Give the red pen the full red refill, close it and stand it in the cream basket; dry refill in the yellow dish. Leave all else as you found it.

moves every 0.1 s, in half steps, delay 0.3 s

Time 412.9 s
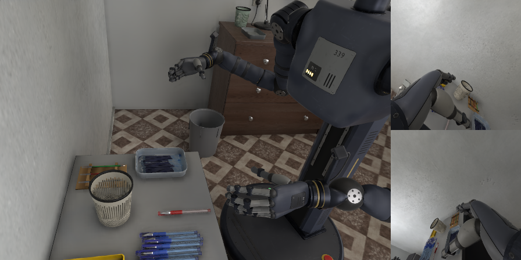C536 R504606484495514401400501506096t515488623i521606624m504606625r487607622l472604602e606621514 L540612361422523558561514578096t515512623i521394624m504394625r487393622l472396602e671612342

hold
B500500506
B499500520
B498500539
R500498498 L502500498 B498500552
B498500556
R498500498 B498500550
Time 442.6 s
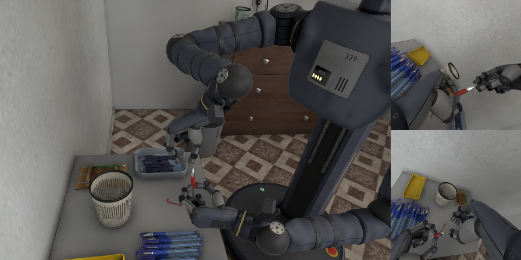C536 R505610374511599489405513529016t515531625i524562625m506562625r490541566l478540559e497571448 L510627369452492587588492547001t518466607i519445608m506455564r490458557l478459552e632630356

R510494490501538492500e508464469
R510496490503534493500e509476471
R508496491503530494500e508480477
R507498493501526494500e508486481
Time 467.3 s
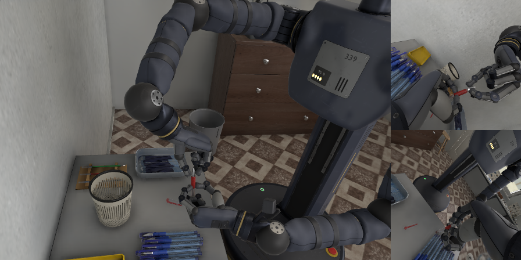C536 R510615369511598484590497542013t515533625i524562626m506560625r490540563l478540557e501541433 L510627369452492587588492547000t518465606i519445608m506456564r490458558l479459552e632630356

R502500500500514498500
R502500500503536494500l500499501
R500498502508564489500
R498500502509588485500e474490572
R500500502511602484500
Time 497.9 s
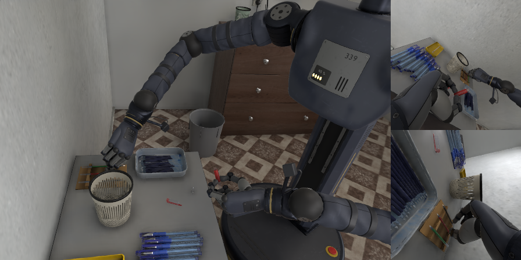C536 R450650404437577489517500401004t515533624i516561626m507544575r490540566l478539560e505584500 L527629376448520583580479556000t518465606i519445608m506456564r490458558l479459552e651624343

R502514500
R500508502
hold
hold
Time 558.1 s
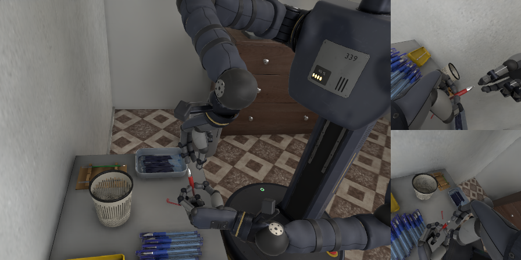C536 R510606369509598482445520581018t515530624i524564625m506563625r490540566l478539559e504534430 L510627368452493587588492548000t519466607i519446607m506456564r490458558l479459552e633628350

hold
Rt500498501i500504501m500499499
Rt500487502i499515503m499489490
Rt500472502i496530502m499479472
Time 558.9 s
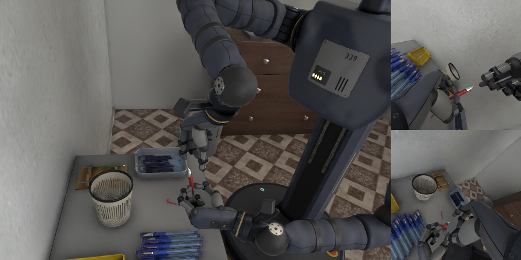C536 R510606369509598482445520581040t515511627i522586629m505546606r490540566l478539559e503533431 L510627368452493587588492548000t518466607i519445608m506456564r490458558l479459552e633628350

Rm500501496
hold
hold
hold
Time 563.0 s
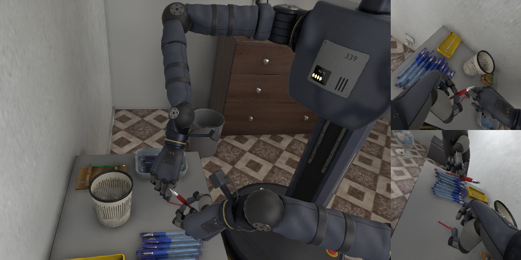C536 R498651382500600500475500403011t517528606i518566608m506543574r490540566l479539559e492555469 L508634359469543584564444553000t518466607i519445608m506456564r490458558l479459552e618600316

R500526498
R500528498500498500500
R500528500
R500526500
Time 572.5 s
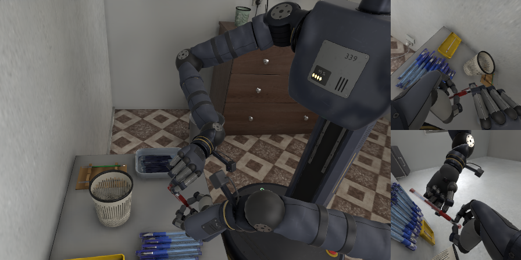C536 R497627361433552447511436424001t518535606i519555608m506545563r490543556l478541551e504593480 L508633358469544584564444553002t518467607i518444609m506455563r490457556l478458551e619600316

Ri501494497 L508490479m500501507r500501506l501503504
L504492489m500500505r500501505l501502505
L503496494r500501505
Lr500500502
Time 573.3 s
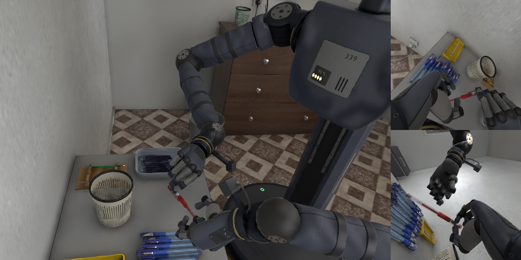C536 R497627361433552447511436424001t517534606i519555608m506545563r490543556l478541551e504593480 L511629350469543584564444553012t517472606i517434608m506456574r490459566l479461559e622598313

R479470506509508508500 L502496498500500498500
R460446509516512513500 L502492498499500496500
R443428512521516516500e470440496 L502490498497500495500
R428420515527520519500e467428490 L505490497497502495500
R420422516530524522500e470428486 L507490497497502495500
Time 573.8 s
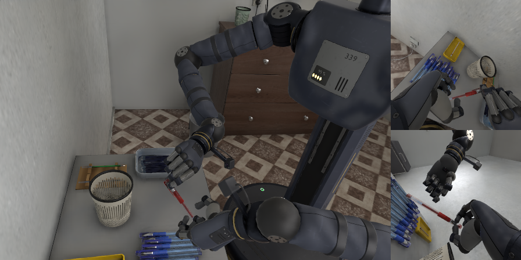C536 R494622362429551452510440420001t517534606i519555608m506545563r490543556l478541551e503591480 L511629350469544584563443553012t517472606i517434608m506456574r490459566l479461559e622597313

R412428514533526520500e475432481 L505488497497502495500
R408436515535526519500e480436476 L505488497497502495500
R404450515537526519500e485444471 L505490497497500493500
R402462514537528519500e489450461 L505490497497500493500
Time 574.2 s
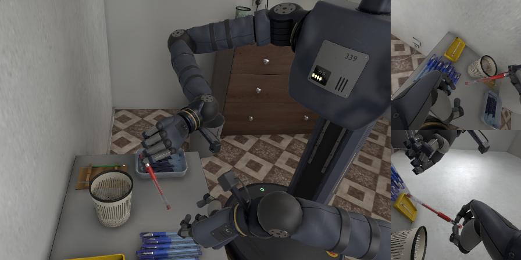C536 R477605366415547475504459409001t517534606i519555608m506545563r490543556l478541551e496576478 L512627350472547584562442553012t517472606i517434608m506456574r490459566l479461559e621595311

R404476511534528516500 L505488497497502495500
R411486508530526512500 L505490497497502495500
R431494508525520509500 L502492498
R454498506517512505500 L502494500498500498500
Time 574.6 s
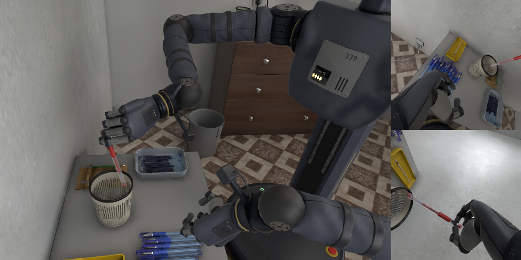C536 R455595371407537505489485402001t517534606i519555608m506545563r490543556l478541551e493564471 L513624349474550583560441554012t517472606i517434608m506456574r490459566l479461559e621593310

R479500502507506503500
hold
hold
R500500500
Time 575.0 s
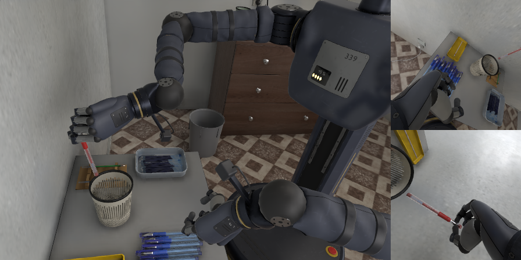C536 R441593373407530523476500403001t517534606i519555608m506545563r490543556l478541551e493560464 L514623349476552582558440555012t517472606i517434608m506456574r490459566l479461559e620592310

hold
R500500500
hold
R500502500500500498500
R502510500499500494500
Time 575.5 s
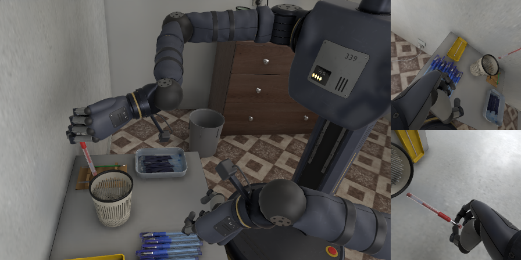C536 R441593373407529523476500403001t517534606i519555608m506545563r490543556l478541551e493560463 L514623349476552582558440555012t517472606i517434608m506456574r490459566l479461559e620592309

R504522501498500489500
R508540501498500489500
R512556500500500492500
R519566497e505528493
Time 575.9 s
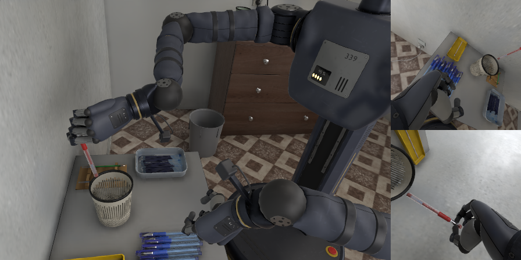C536 R442595373408532523476500403001t517534606i519555608m506545563r490543556l478541551e493561463 L514623349476552582558440555012t517472606i517434608m506456574r490459566l479461559e620592309

R521568496e507528487
R521568494e509532485
R519566495e509532483
R519560495e510534488
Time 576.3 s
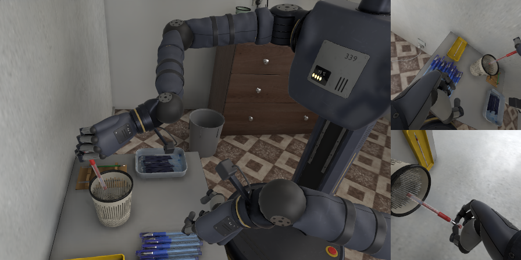C536 R445608372410537523476501403001t517534606i519555608m506545563r490543556l478541551e493565462 L514623349476552582558440555012t517472606i517434608m506456574r490459566l479461559e620592310

R517554497e510530490
R515542497
R509532498
R506520499
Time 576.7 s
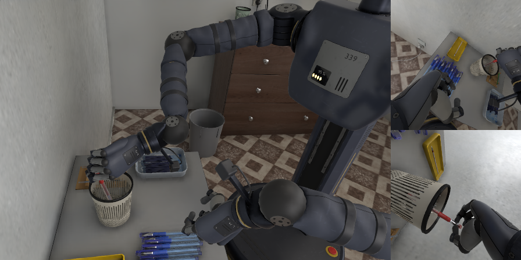C536 R449622371410537523476501403001t517534606i519555608m506545563r490543556l478541551e495573459 L514623349476552582558440555012t517472606i517434608m506456574r490459566l479461559e620592310

R504514499
hold
hold
hold
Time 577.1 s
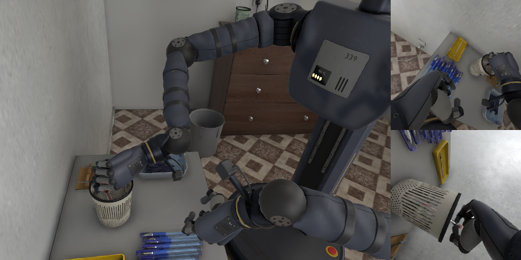C536 R451628371410537523476501403001t517534606i519555608m506545563r490543556l478541551e497577457 L514623349476552582558440555012t517472606i517434608m506456574r490459566l479461559e620592310

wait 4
Rt501504498i501496498
Rt500501500i500499500
Rt500499500i500501500
Rt500497500i500502500
Rt500496501i500503499
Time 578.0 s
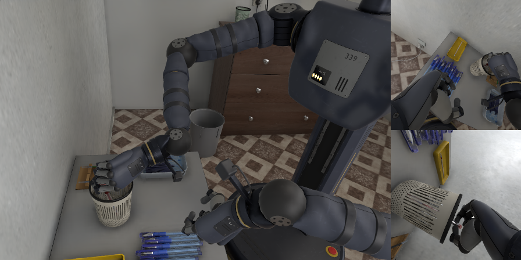C536 R451629371410537523476501403001t517534606i519555608m506545563r490543556l478541551e497577457 L514623349476552582558440555012t517472606i517434608m506456574r490459566l479461559e620592310

Rt500495501i499505499m500500501r500500501
Rt500493501i499510500m500499505r500499502l501498503
Rt500496500i499508500m500500506r500498506l501498505
Rt500498499m500500506r500499504l500499504
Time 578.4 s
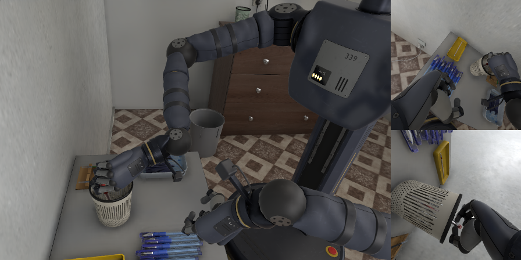C536 R451629371410537523476501403005t517531607i519558608m506545563r490543556l478541551e497577457 L514623349476552582558440555012t517472606i517434608m506456574r490459566l479461559e620592310

Rm500500505r500497504l500500502
Rm500499505r500498504l500500502
R504498499
R511494498
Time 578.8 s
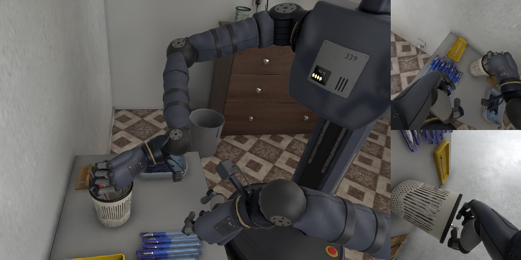C536 R451629371410537523476501403015t517526607i517567608m506545569r490541561l479539555e497577457 L514623349476552582558440555012t517472606i517434608m506456574r490459566l479461559e620592310

R519490495r500501501l500500502
R525484495m500500501r500501501
R530476493r500501501
R530466491l501500501
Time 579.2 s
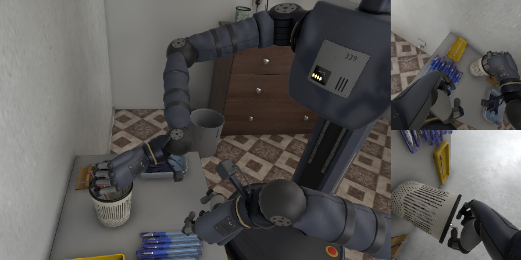C536 R452628371410537523476501403015t517526607i517567608m506544573r490539564l478539557e497577457 L514623349476552582558440555012t517472606i517434608m506456574r490459566l479461559e620592310

R532456492r500500501
R532448494e493474497
R530444493
R530444493
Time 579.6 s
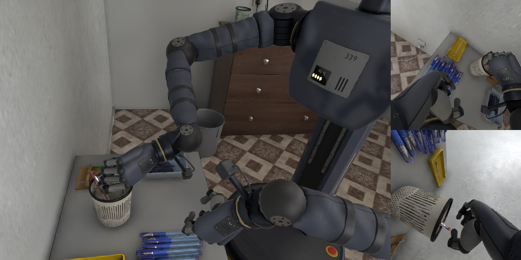C536 R458623369410537523476501403015t517526607i517567608m506544574r490540566l478539559e497576456 L514623349476552582558440555012t517472606i517434608m506456574r490459566l479461559e620592310

R528448493
R523456494
R517468495500500500500
R511482496
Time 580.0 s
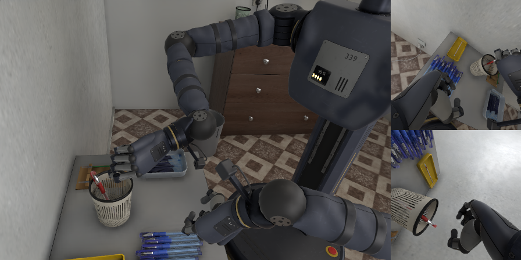C536 R465611367410537522476501403015t517526607i517568608m506544574r490540566l479539559e496571455 L514623349476552582558440555012t517472606i517434608m506456574r490459566l479461559e620592310

R504492499
hold
hold
hold
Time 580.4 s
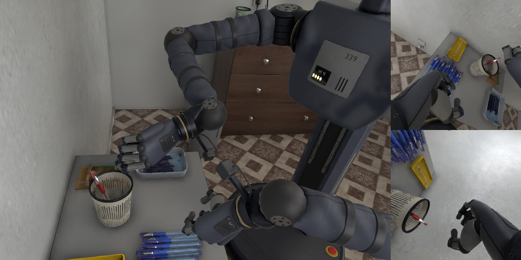C536 R469604366410537522476501403015t517526607i517568608m506544574r490540566l479539559e495569454 L514623349476552582558440555012t517472606i517434608m506456574r490459566l479461559e620592309

hold
hold
hold
hold
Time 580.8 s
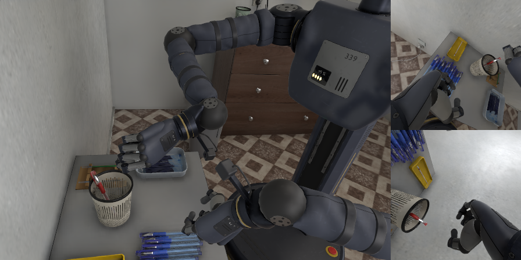C536 R469604366410537523476501403015t517526607i517568608m506544574r490540566l479539559e495568454 L514623349476552582558440555012t517472606i517434608m506456574r490459566l479461559e620592309

hold
hold
hold
hold
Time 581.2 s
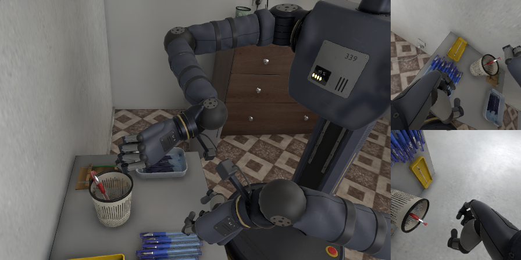C536 R469604366410537523476501403015t517526607i517568608m506544574r490540566l479539559e495568454 L514623349476552582558440555012t517472606i517434608m506456574r490459566l479461559e620592309

done
